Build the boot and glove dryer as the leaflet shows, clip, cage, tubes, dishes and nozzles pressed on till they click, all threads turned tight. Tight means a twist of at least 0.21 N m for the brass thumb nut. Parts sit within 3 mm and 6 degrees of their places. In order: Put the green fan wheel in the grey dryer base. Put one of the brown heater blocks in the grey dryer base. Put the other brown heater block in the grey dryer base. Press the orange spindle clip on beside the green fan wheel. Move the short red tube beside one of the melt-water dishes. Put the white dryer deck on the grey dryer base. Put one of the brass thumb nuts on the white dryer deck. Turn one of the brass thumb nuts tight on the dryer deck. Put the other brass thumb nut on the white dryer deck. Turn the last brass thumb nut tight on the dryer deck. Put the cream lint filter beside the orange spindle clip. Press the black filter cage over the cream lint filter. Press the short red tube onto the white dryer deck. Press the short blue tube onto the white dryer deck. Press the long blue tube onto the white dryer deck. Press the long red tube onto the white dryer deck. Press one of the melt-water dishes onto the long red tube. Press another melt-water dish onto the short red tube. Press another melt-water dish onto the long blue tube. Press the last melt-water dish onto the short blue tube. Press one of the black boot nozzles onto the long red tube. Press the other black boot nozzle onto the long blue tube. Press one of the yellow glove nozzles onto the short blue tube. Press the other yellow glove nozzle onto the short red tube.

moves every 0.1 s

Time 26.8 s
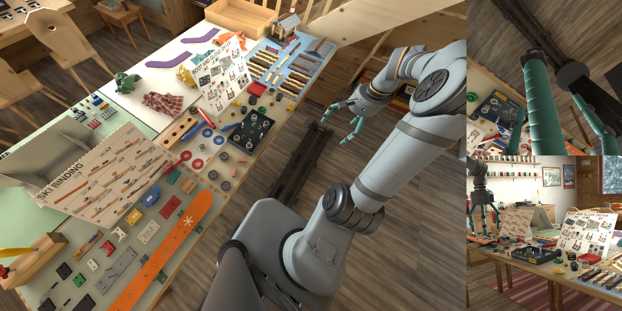C565 R613645350499600499582500442128e592548300

hold
B502500503
B506500511
B512500522
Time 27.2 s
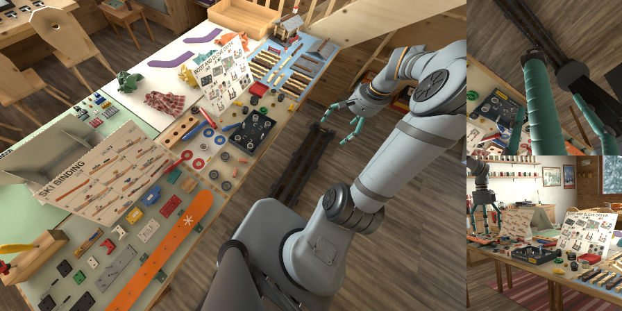C565 R613645350499600500582500442128e593549299

B519500534
B525499544
B530498553
B534497560
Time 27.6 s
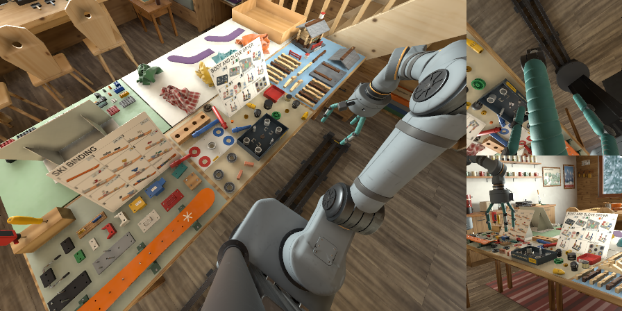C565 R613645350499600499582500442128e593549298

B538494567
B541492572
B543490574
B543486576
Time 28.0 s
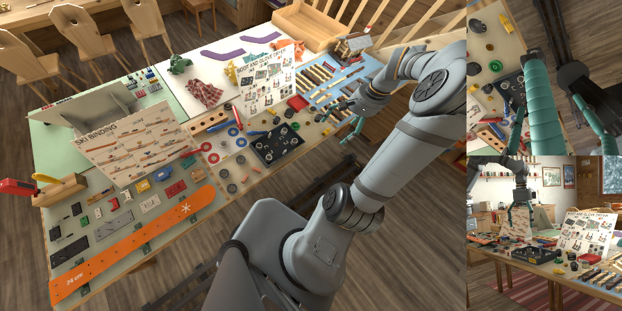C565 R613645350499600499582500442128e592548297

B542483577
B540482575
B537481571
B533480567
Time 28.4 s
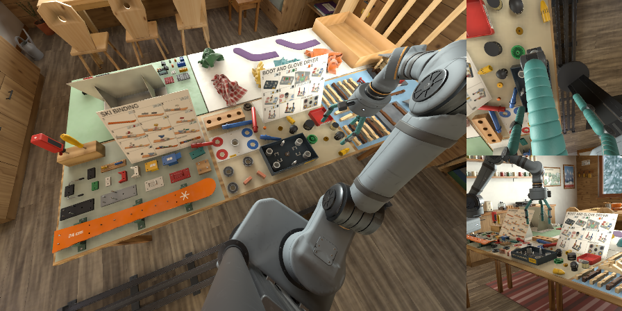C565 R612645350499600499582500442128e592549298

B529481561
B524482553
B518484544
B514488534
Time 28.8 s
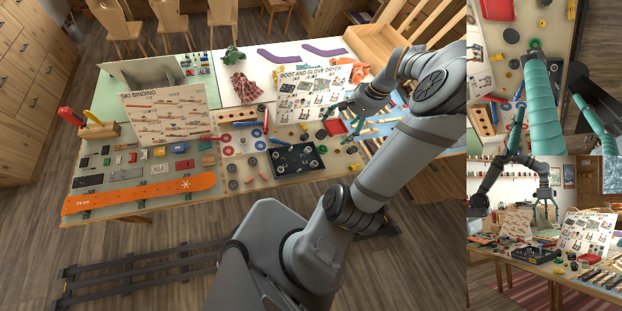C565 R612645350499600499582500442128e592549299

B510492523
B505495512
hold
hold
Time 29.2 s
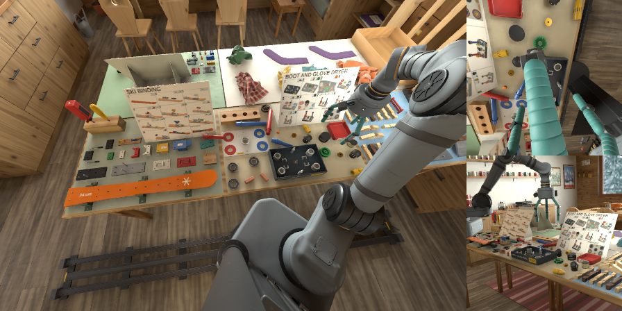C565 R612645350499600499582500442128e592549300

hold
hold
hold
hold
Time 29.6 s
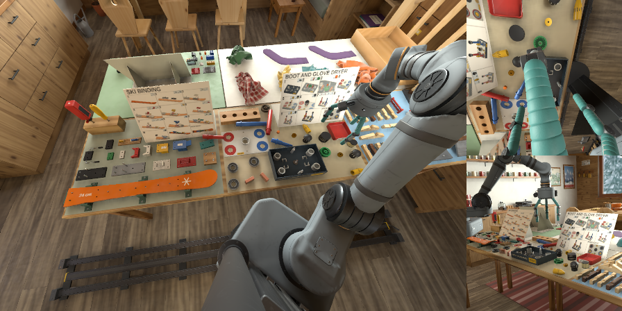C565 R613645350499600499582500442128e592549300

hold
hold
R504510501500502500460
R508522502500503500460
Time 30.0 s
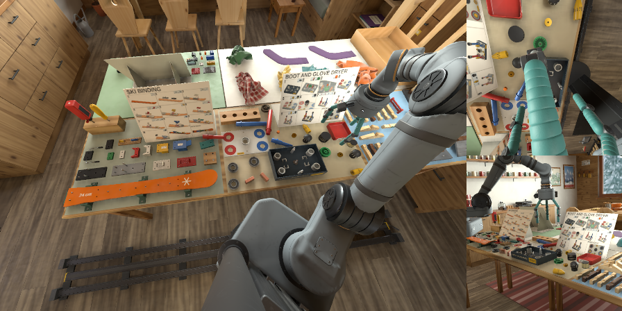C565 R614648351499600499581500441125e593549301

R512533502500505500460
R515541503500506500460
R516544504501507500460
R516545504501507499500
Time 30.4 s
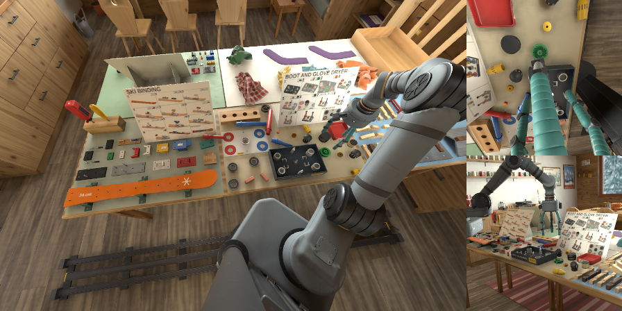C565 R620666352499600499575500433091e599556308

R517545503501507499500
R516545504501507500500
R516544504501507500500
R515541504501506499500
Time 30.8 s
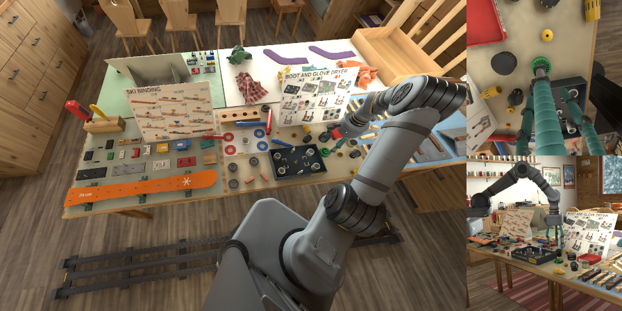C565 R627686353499600498567500426074e607569316

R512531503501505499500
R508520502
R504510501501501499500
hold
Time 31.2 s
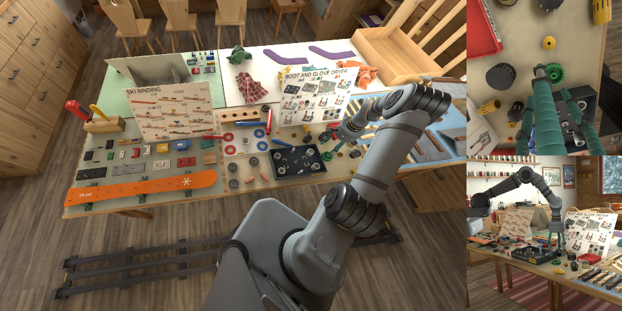C565 R630694354499600499564500423074e610577319

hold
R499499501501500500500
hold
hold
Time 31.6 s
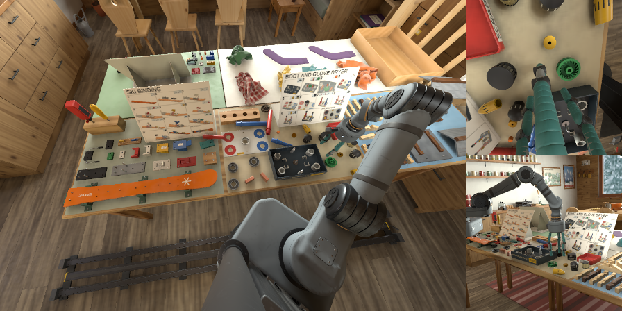C565 R630694354500600500564500423074e610576319

R503499489
R507498478
R510498470
R510499468
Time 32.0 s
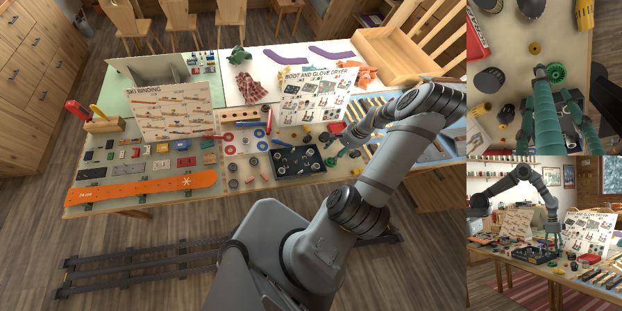C565 R633693344500600500564500423074e613573315

R508503475
R504509485
R502516493
R501522499
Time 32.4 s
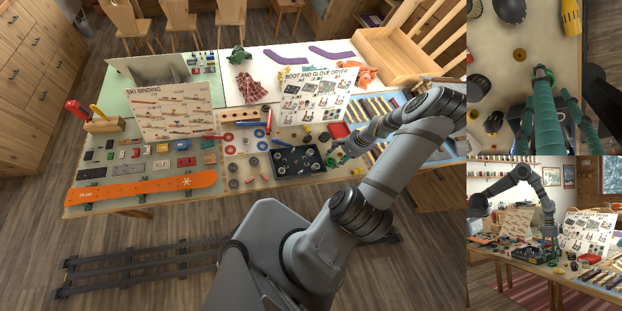C565 R635698338499600500564500423074e617573312

R500521501
R499517500
R500509500500500500500
R500503500
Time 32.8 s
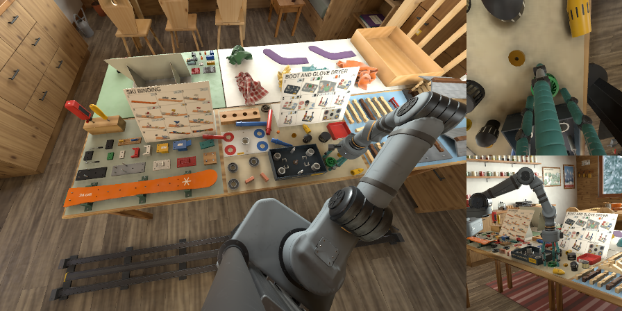C565 R635704338499600500564500423074e619579315

hold
R500500500500500500466
hold
hold
hold
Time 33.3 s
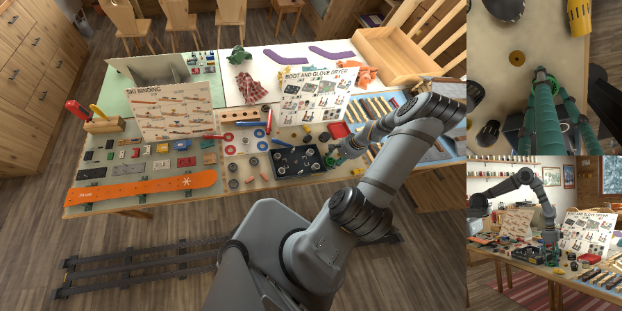C565 R635705338499600500564500423060e619579315

hold
hold
hold
hold
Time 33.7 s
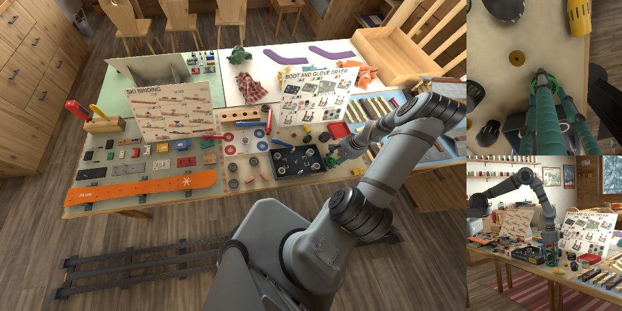C565 R635704338499600500564500423054e619579315

R500498500
R499489500
R497478500
R490468499500498500500
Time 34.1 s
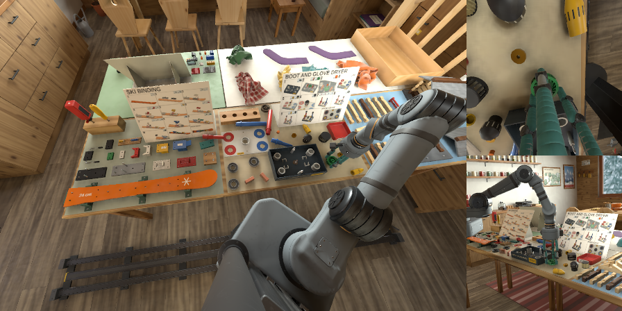C565 R634699338499600500564500423053e617575313

R480464499499497500500
R468471500499495500500
R459481500499494500500
R454491499499493501500
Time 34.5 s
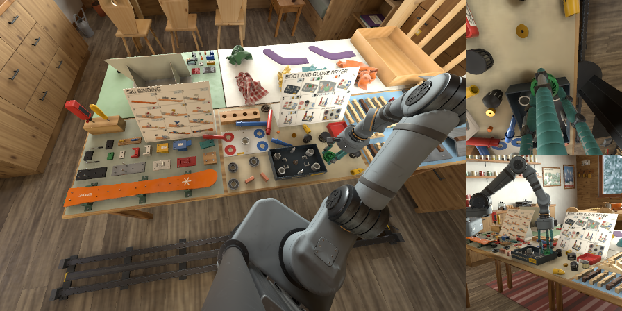C565 R622687338500600500569500428053e606562311

R452497499499493501500
R452500500500493501500
R453501500500492501500
R454501499500493501500
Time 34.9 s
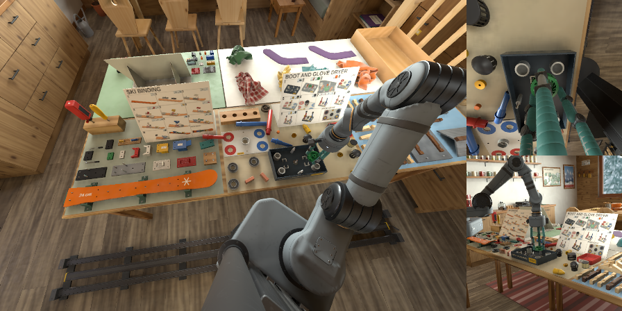C565 R601686337500600500577500436053e593558314

R458501499500494500500
R468500499500495500500
R478500499499496501500
R490500500
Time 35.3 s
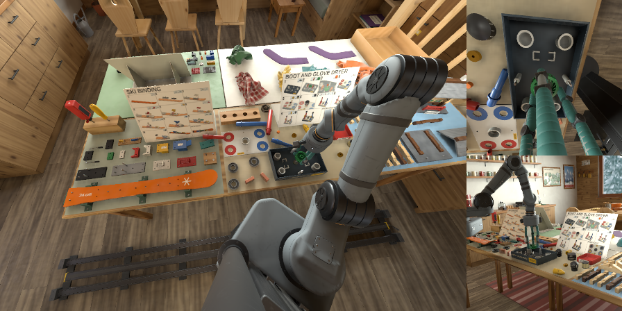C565 R586686337500600499582500443053e583557316

hold
R500500500
hold
R500501500
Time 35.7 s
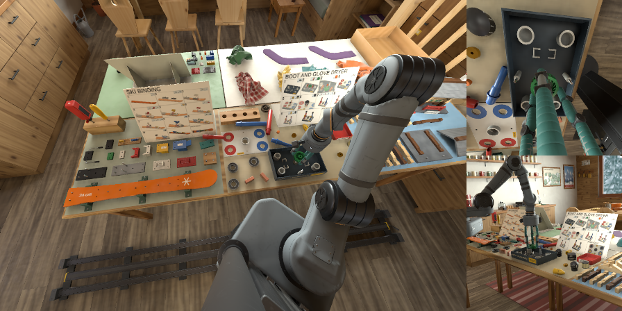C565 R585686337499600499582500443053e582557316

R500506500
R501512501
R501515500
R501515500
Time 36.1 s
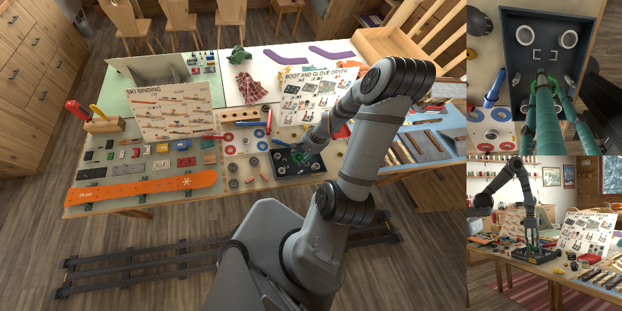C565 R585691337499600499582500443053e583560319

R501513500
R500509500
R500505500
hold
